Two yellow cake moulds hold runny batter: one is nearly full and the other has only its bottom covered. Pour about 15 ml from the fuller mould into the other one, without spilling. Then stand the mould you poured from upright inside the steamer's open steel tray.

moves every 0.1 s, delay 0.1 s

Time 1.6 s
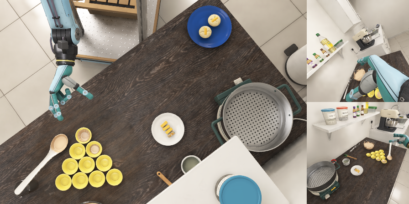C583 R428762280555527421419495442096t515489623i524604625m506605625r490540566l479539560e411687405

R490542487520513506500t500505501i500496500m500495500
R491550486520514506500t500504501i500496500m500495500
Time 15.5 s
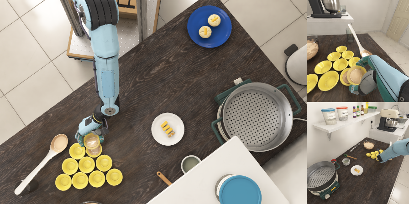C583 R426846253507583445401499486059t515511624i524588626m506582625r490541561l479540555e452732349

hold
hold
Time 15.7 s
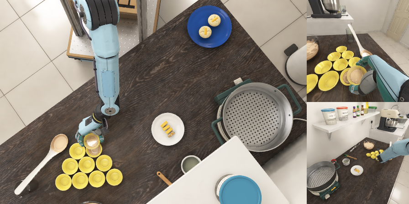C583 R426846253507583445401499486059t515511624i524588626m506582625r490541561l479540555e452732349

hold
hold
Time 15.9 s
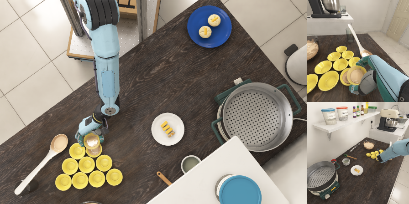C583 R426846253507583445401499486059t515511624i524588626m506582625r490541561l479540555e452732349

hold
hold
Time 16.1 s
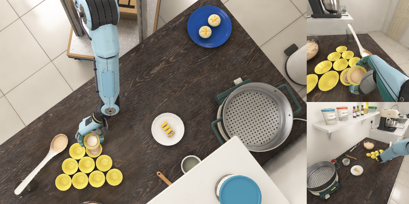C583 R426846253507583445401499486059t515511624i524588626m506582625r490541561l479540555e452732349

hold
hold
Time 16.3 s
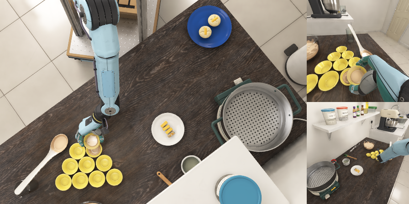C583 R426846253507583445401499486059t515511624i524588626m506582625r490541561l479540555e452732349

R501498501
R505492502500499500500
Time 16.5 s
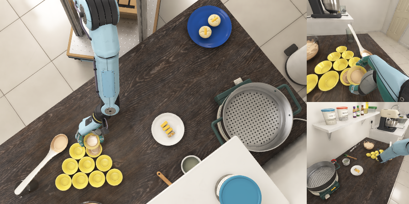C583 R426846253507583445401499486059t515511624i524588626m506582625r490541561l479540555e452732349

R511485503500497500500
R519473504500494500500
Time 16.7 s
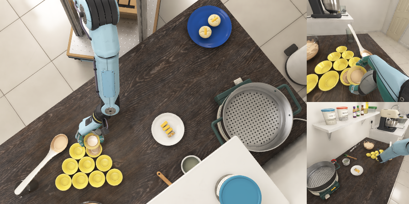C583 R426845253507583445401499486059t515511624i524588626m506582625r490541561l479540555e452732349

R528463505499491500500
R536453507499489500500e496468528
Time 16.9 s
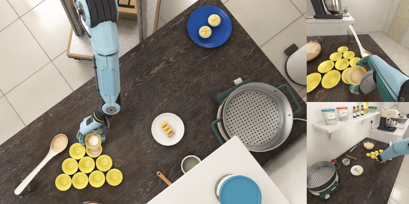C583 R429842253508583445401499483059t515511624i524588626m506582625r490541561l479540555e451729351

R542446508500487500500e493465532
R544442508500486500500
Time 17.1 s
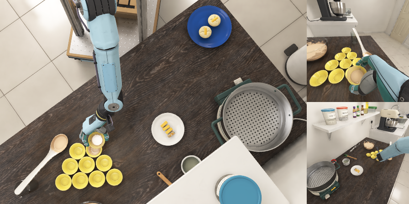C583 R434835254512583445403499478059t515511624i524588626m506582625r490541561l479540555e450724355

R547442508500485500500
R551444508500484500500
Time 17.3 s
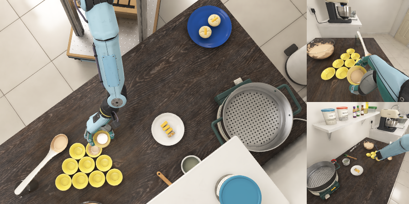C583 R441826255516583446404499470059t515511624i524588626m506582625r490541561l479540555e449718360

R554448508500483500500
R559454508500482500500
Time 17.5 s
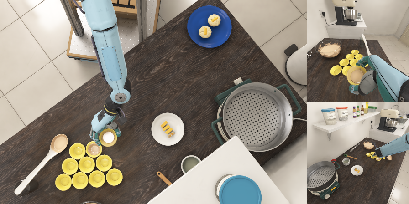C583 R449818257520583448407499462059t515511624i524588626m506582625r490541561l479540555e447713365

R562461508499482500500
R567470508499481500500e502492514
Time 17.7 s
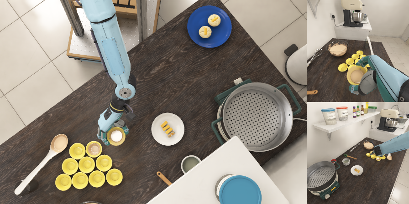C583 R458810258525583450411499454059t515511624i524588626m506582625r490541561l479540555e444710369

R571478507499480500500e507498509
R573487508500480500500e511503505
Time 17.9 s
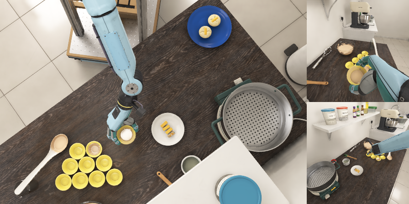C583 R469805259530583453417498445059t515511624i524588626m506582625r490541561l479540555e444708371

R573492507500480500500e512507500
R574496508500480500500e514509498
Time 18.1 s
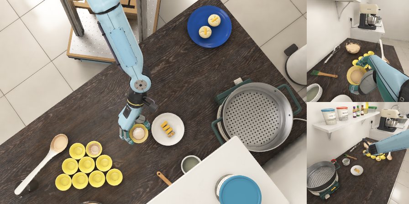C583 R481802260535583456423498436059t515511624i524588626m506582625r490541561l479540555e446708372

R575497508500480500500e515511495
R574497508500481499500
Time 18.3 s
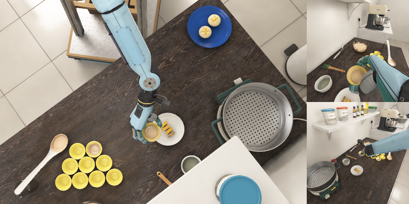C583 R493802262539583461431498428059t515511624i524588626m506582625r490541561l479540555e448709372

R574497508500481499500
R574497509500481499500
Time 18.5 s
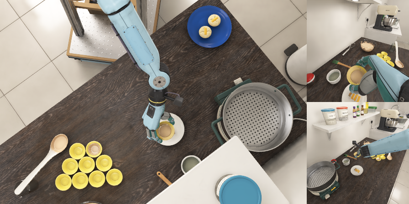C583 R505801263543583465439498421059t515511624i524588626m506582625r490541561l479540555e450711371

R574497509499482500500
R574497510499482500500e518521488
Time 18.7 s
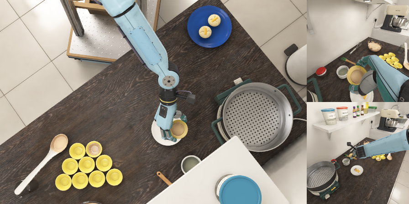C583 R517801265547583470448499415059t515511624i524588626m506582625r490541561l479540555e452714369

R574497511499482499500e519523487
R574497512500482499500e518526485
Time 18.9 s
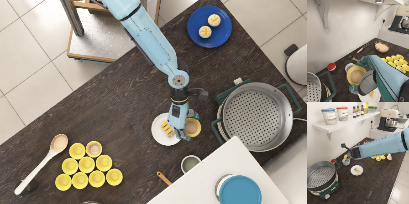C583 R529801266549583474456498410059t515511624i524588626m506582625r490541561l479540555e455717367

R574498512500482499500e518529483
R574498513500482499500
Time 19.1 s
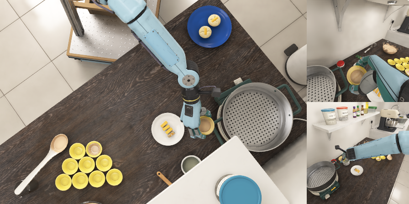C583 R541801268552583479465498406059t515511624i524588626m506582625r490541561l479540555e458721365

R573498514500483499500
R573499515500483499500
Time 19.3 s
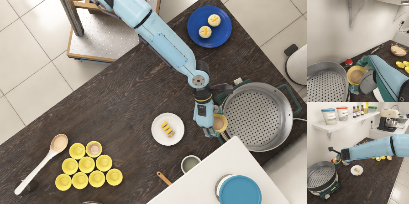C583 R553801271553583485475499403059t515511624i524588626m506582625r490541561l479540555e461726362

R572503515499483500500
R570511515499484499500
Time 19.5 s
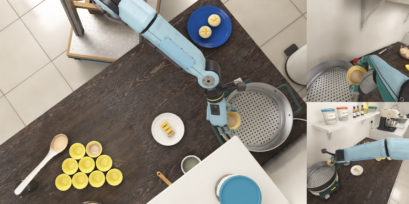C583 R565801273554583490484499401059t515511624i524588626m506582625r490541561l479540555e464732359

R564521514500485499500
R549536511500489499500e530557493
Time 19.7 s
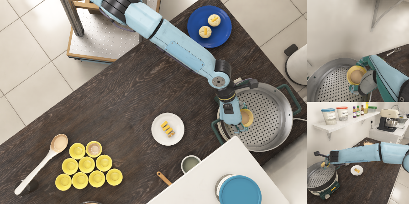C583 R577802276555583495493498400059t515511624i524588626m506582625r490541561l479540555e469741356

R532549507500492500500e524549497
R517554504
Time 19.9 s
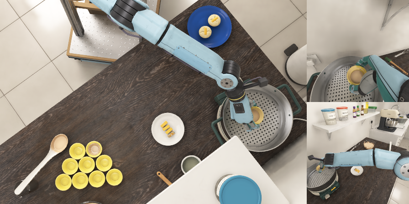C583 R586807278555583499501499400059t515511624i524588626m506582625r490541561l479540555e474751355

R507553503500498500500
R502543501
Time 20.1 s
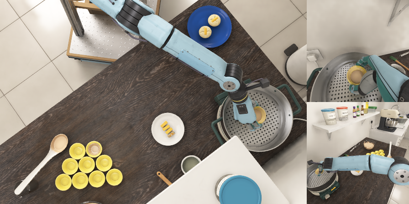C583 R590816279555584501504499400059t515511624i524588626m506582625r490541561l479540555e477758354

R500533501
R499524501
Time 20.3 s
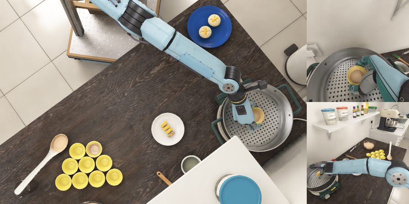C583 R591824279555584502505499400059t515511624i524588626m506582625r490541561l479540555e479762354

R499518501
R499511501
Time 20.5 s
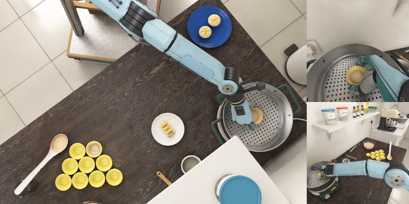C583 R591828279555584502505499400059t515511624i524588626m506582625r490541561l479540555e479764354

R499505501
hold
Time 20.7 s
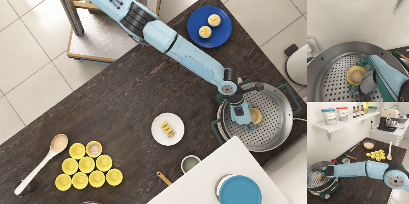C583 R591831279555583502505499400059t515511624i524588626m506582625r490541561l479540555e480765354

hold
hold
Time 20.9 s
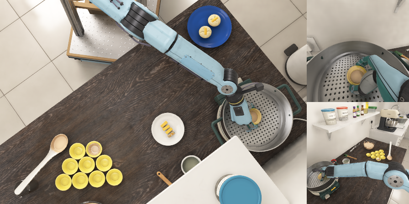C583 R591832279555583502504499400059t515511624i524588626m506582625r490541561l479540555e480765354

hold
hold
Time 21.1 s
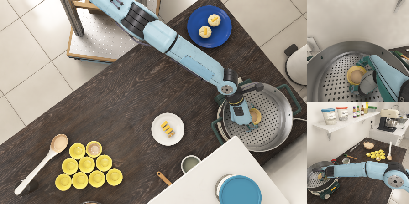C583 R591832279555583501504499400059t515511624i524588626m506582625r490541561l479540555e480765354

hold
hold
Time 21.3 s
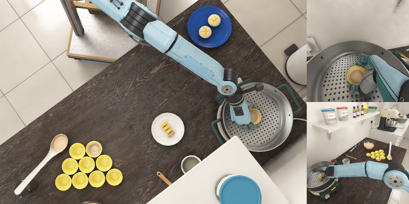C583 R591832279555583502504499400059t515511624i524588626m506582625r490541561l479540555e480765354

R499497501
hold
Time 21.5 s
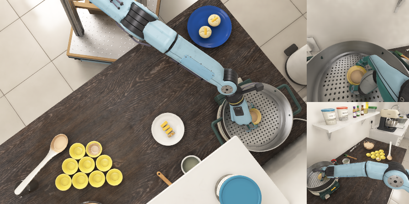C583 R591832279555583502504499400059t515511624i524588626m506582625r490541561l479540555e480765354

hold
hold
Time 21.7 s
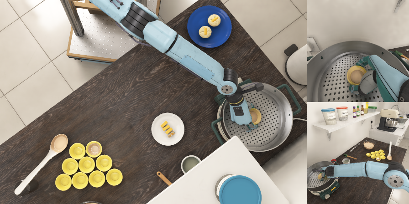C583 R591832279555583502504499400059t515511624i524588626m506582625r490541561l479540555e480765354

Rt501503500i499498500m500498500r500500499
Rt500501500i500499500m500499500r500500499
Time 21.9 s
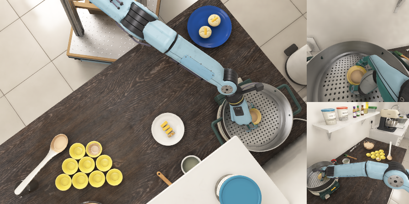C583 R591832279555583502504499400059t515511624i524588626m506582625r490541561l479540555e480765354

Rt500499500i500501500m500501500r500500501
Rr500500501
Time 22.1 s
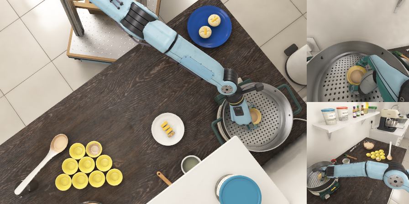C583 R591831279555583502504499400060t515511624i523588626m506582625r490541561l479540555e480765354

Rt500499500i500501500m500501500
Rt500499500i500502500m500501500
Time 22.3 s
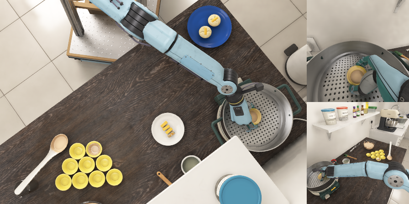C583 R591831279555583502504499400062t515510624i524589626m506583625r490541562l479540555e480765354

Rt500497500i500503500m500503500
Rt500492500i500507500m500509500r500500501l500500501
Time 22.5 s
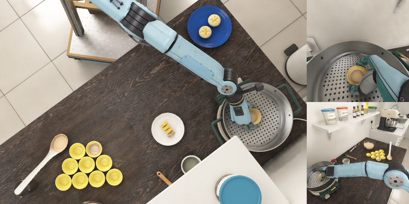C583 R591831279555583502504499400063t515509624i524590626m506583625r490541562l479540555e480765354

Ri500505500r500500502l500500502
Rm500506500
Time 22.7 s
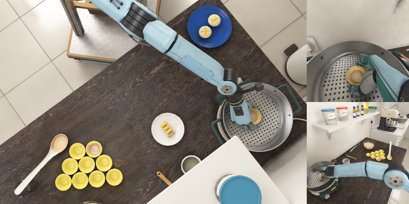C583 R591831279555583502504499400069t515506624i524593626m506587625r490541562l479540555e480765354

Rr500500502l500500502
R499492501t500495500i500503500m500505500r500500502
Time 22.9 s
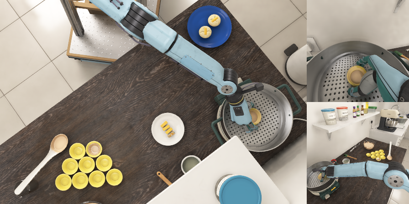C583 R591831279555583502504499400077t515502624i524596626m506592625r490541563l478540557e480765354

R499485501t500492500i500505500m500508500
R499472501i500505500r500500502l500500501
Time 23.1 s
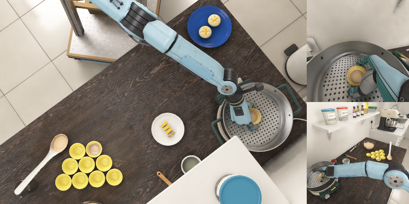C583 R591831279555583502504499400080t515500624i524597626m506593625r490541564l478540558e480765354

R498461502i500502500
R494449505i500499500
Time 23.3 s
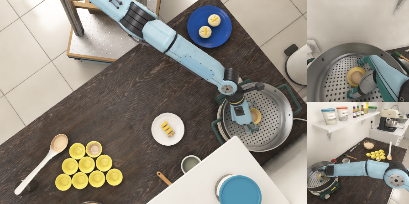C583 R591828279555583502504499400091t515494624i524601626m506599625r490541565l478540558e479763354

R489442509l501499501e486458506
R480439515e479443510
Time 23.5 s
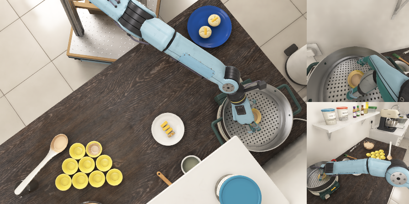C583 R590821279555583502504499400092t515493624i524601626m506600625r490541566l478540559e478760354

R474442520e473437514
R470449523e471438515
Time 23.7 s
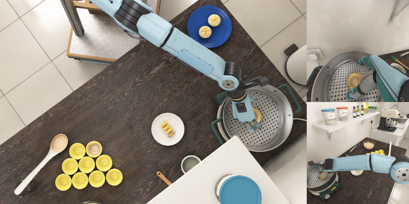C583 R588812281555583501504499400092t515493624i524600626m506600625r490541566l479539559e475751355

R471457523e472446516
R476467519
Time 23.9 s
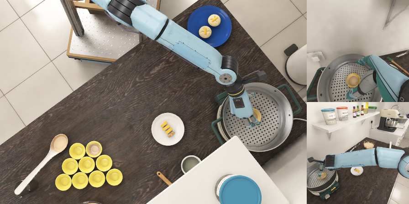C583 R584803284555583501504499400092t515493624i524600626m506600625r491541566l479539559e470741357

R481477514
R488486509
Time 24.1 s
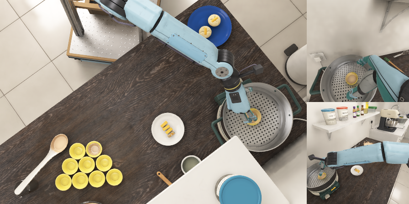C583 R579797288555583501504499400092t515493624i524600626m506600625r491541566l479539559e466733360

hold
hold
